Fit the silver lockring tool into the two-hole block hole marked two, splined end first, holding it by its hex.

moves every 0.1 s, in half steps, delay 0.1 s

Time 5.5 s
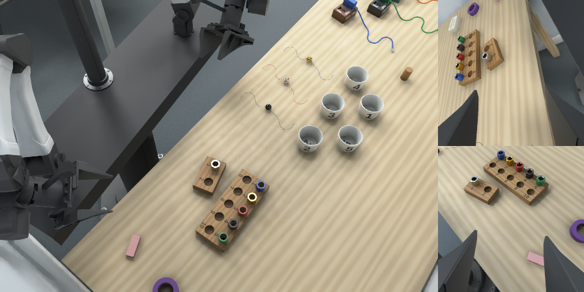C560 R449700336575564514509510401075 L502709442476557422432547555075

hold
L502504494500504496500
L505508484502510489500
L508512477501516484500
L511514471500520478500
L516514472500520474500
L520512472498520470500
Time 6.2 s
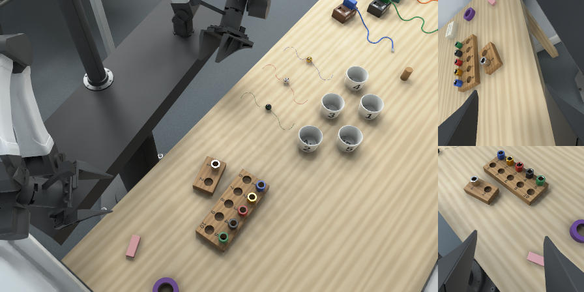C560 R449700336575564514509510401075 L501710440472558423437549560075

L518512469498526466500
L519516460497532460500
L520518451496538455500
L520522446495540452500
L522526447495540449500
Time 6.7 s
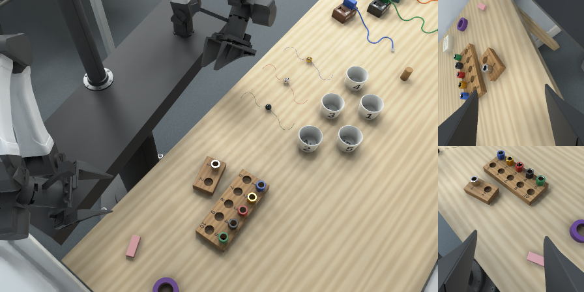C560 R449700336575564514509510401075 L501711434469561427455559568075

L522528447493542448500
L521528449493542448500
L521526449493542448500
L519526448493542448500
L519526448493542448500
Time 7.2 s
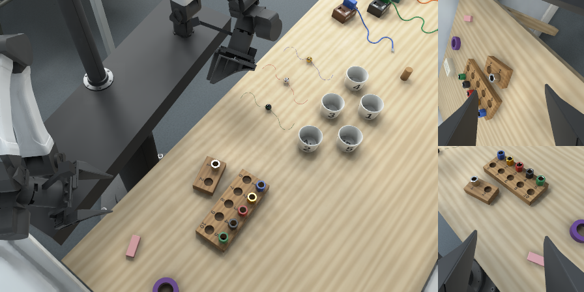C560 R449700336575564514509510401075 L502715425467566433489568573075

L520528451495544449500
L520530454495544449500
L522530455495544449500
L521530456495544449500
L520530458495544449500
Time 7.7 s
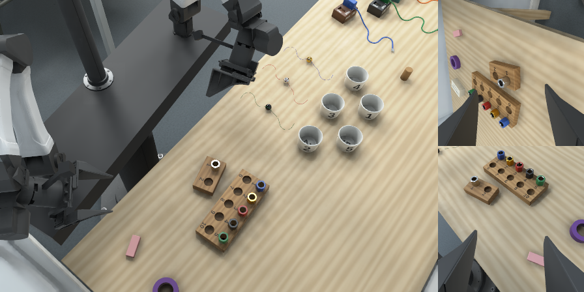C560 R449700336575564514509510401075 L503718417468572439525569568075

L519530460495544449500
L520530461493544448500
L520530461493544448500
L521530459495546449500
L521530456495546449500
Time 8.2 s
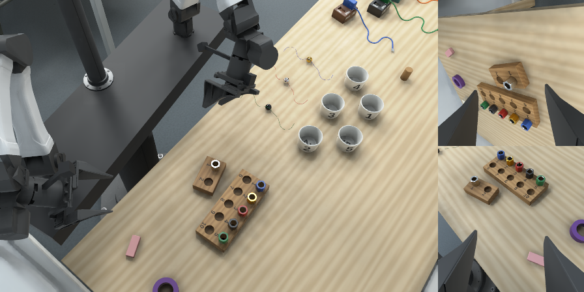C560 R449700336575564514509510401075 L504722410472578444557560556075

L519530455495546449500
L518530457494546451500
L517530459494546451500
L520530458492546450500
L523528457492544450500
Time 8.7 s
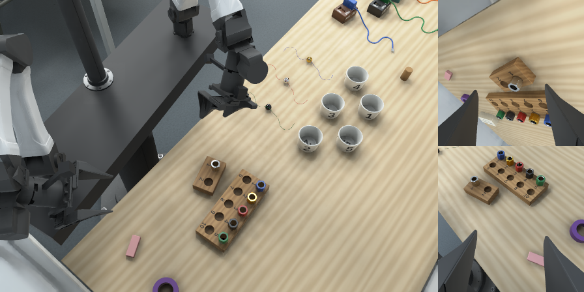C560 R449700336575564514509510401075 L504726404478583449582544536075

L523528457492546450500
L521528456493546448500
L519528455493546448500
L516532453492546450500
L515536448491544451500
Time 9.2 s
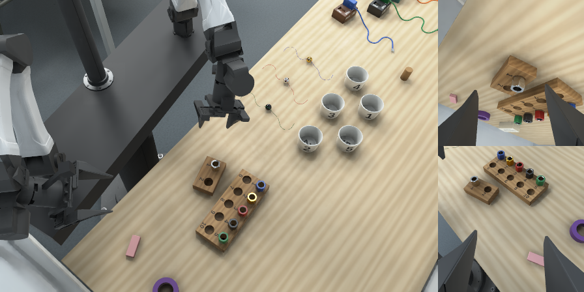C560 R449700336575564514509510401075 L504731398486586451597522511075

L515540443493536460500
L513546442493524470500
L513538447
L513524458
hold
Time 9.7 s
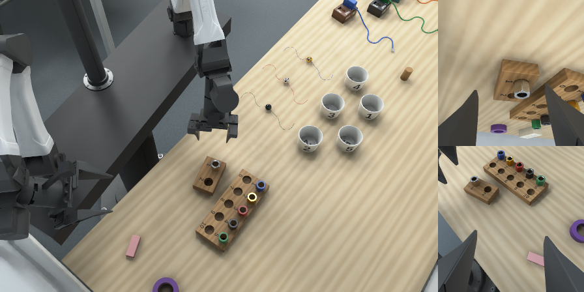C560 R449700336575564514509510401075 L504739392493588452600504491075

hold
L508500477
L503510473497502498500
L498520466498506499500
L497528453499508502500
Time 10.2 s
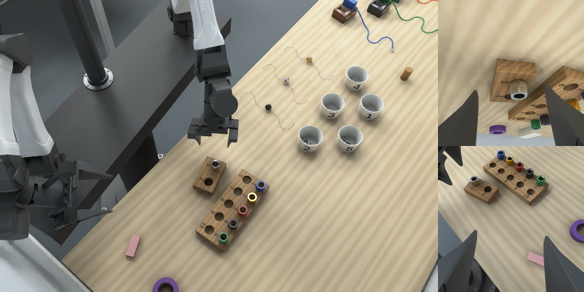C560 R449700336575564514509510401075 L505740390494587451600501491075

L498530444
L498530440496508502500
L496530443494508501500
L494530451
L492530457
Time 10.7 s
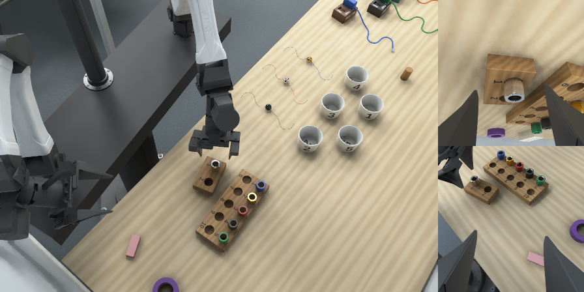C560 R449700336575564514509510401075 L506744382493587451599501489075

L493526462497504501500
L498522466497500501500
hold
hold
L498508485
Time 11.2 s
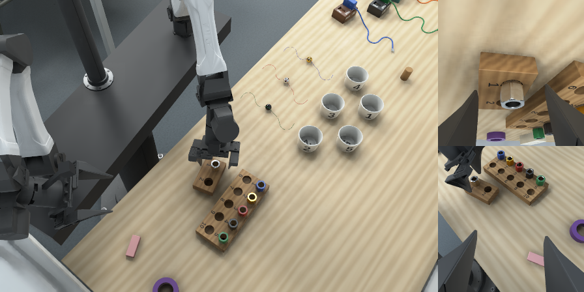C560 R449700336575564514509510401075 L506748377493587451599501488075

hold
L497506486497500501460
L497506486497500501460
L497508486497500501460
L497508486499500502460
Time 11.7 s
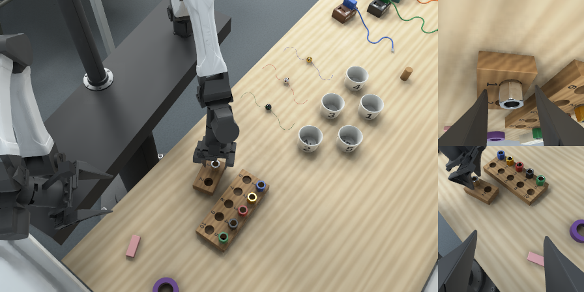C560 R449700336575564514509510401075 L506748377493587451599501488042

L498508489499500502475
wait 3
L496474488496500500500
L497446486491500499500
L496432483492498497500
L496426481495498497500
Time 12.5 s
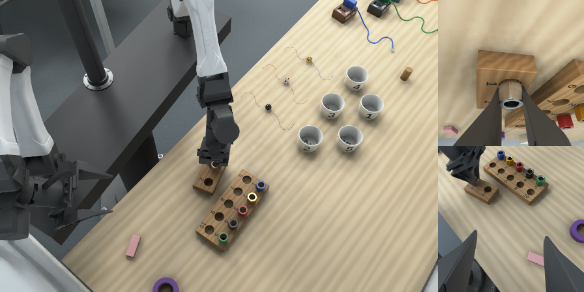C560 R449700336575564514509510401075 L506748377493587451599501488023

L490440467502498497500
L485464457511498498500
L479480448515498498500
L474506452520498499500
L475532477526498500500
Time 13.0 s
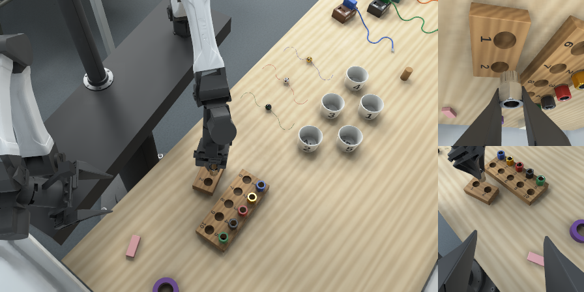C560 R449700336575564514509510401075 L504738367494586449599499488023

L478542498528496501500
L487538509525496502500
L494530513
L499524513
L501522513509498501500
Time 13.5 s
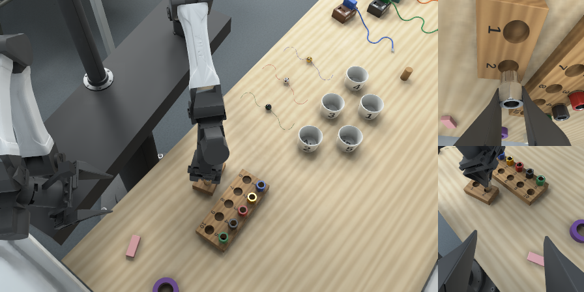C560 R449700336575564514509510401075 L501742365493591459599502488023

hold
L503520507
hold
hold
L502516497502500501500
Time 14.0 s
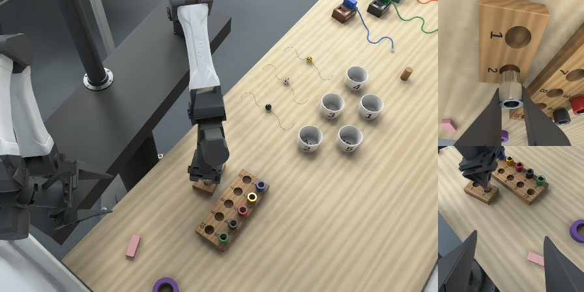C560 R449700336575564514509510401075 L501743366493591460599502488023

L504514490498500499500
L502518489
L502520489
L503522492500500500500
L503524495
L502526497502498501500
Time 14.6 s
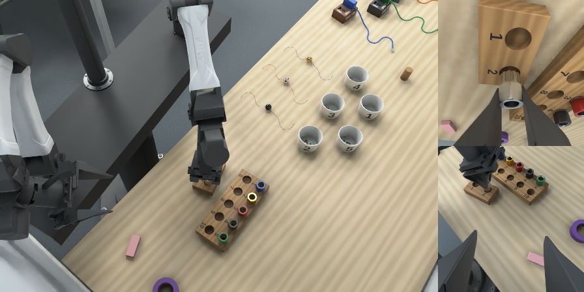C560 R449700336575564514509510401075 L501744366493591460599502488023

L500526496501496503500
L500524493
L499524490499494502500
L499524490499494502500
L499522490498494503500
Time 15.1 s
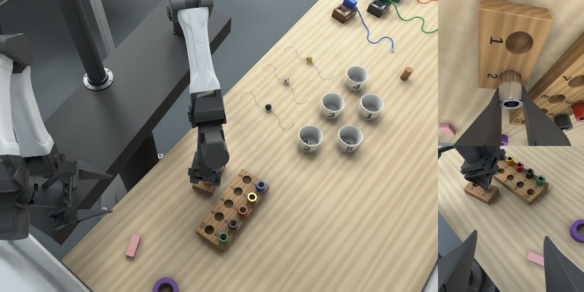C560 R449700336575564514509510401075 L501746366493592460599503489023

L504508490489496502500
L506492490480498501500
L507492493476498501500
L508484491474500500500
hold
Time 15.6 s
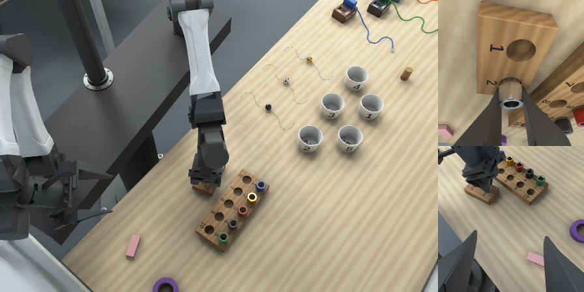C560 R449700336575564514509510401075 L501748365493590456599503490023

hold
L506484490488500500500
hold
hold
L502492497496500500540
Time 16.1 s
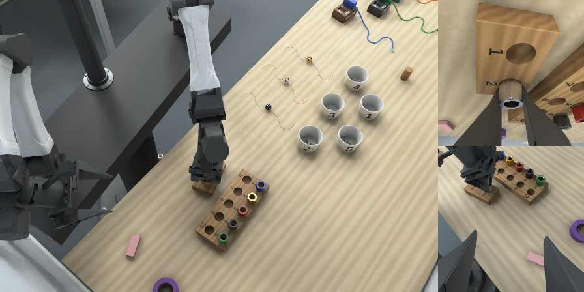C560 R449700336575564514509510401075 L502748365493587451599502490023

L500498500500500500540
L499500502500500500535
hold
hold
L501500503
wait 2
L502480511
L505462522500502500500
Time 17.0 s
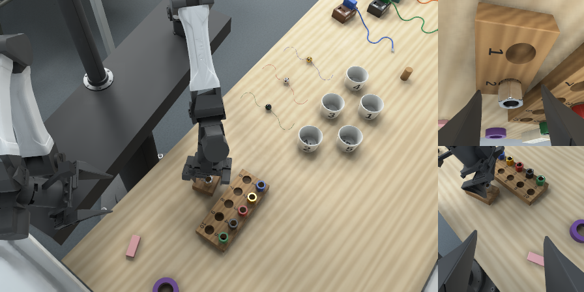C560 R449700336575564514509510401075 L501748365493587451599502490067

L505444534
L504424545499502502500
L506404554
L504394564
L503402573
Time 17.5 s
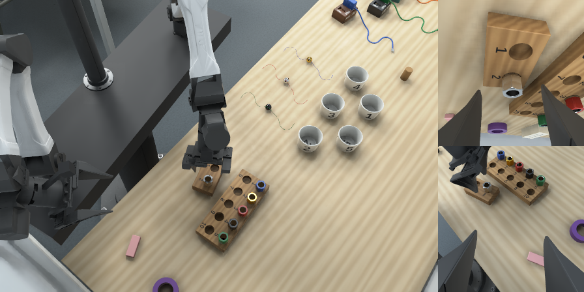C560 R449700336575564514509510401075 L502740371493587451599502490067

L501414577
L502434570
L503454559
L502472544
hold
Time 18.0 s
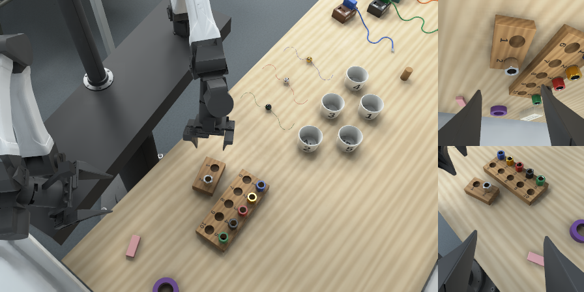C560 R449700336575564514509510401075 L503726381494586450600501490067

hold
hold
L496490514
hold
hold
hold
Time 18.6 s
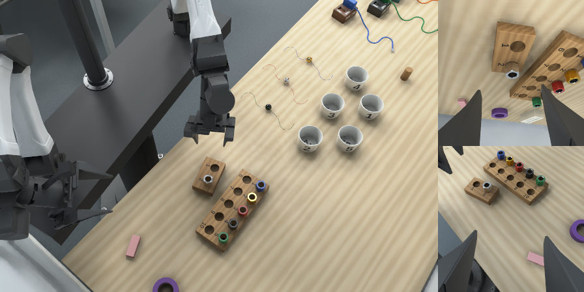C560 R449700336575564514509510401075 L503727383493587451599502490067

hold
hold
hold
hold
hold
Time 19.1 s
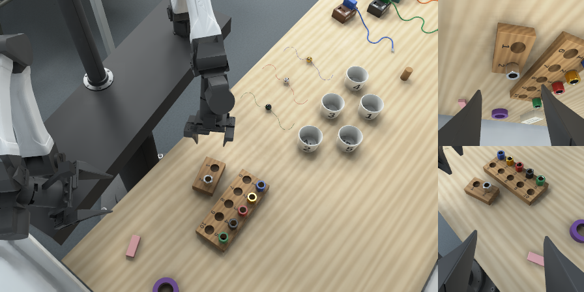C560 R449700336575564514509510401075 L503727383493587451599502490067

hold
hold
hold
hold
hold
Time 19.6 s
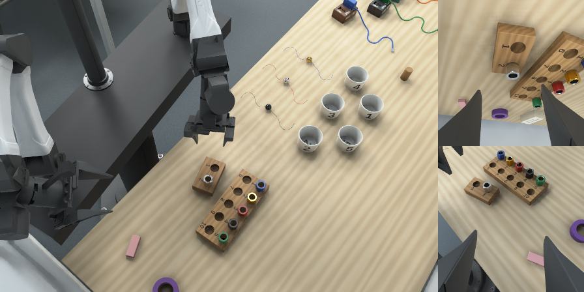C560 R449700336575564514509510401075 L503727383493587451599502490067

done
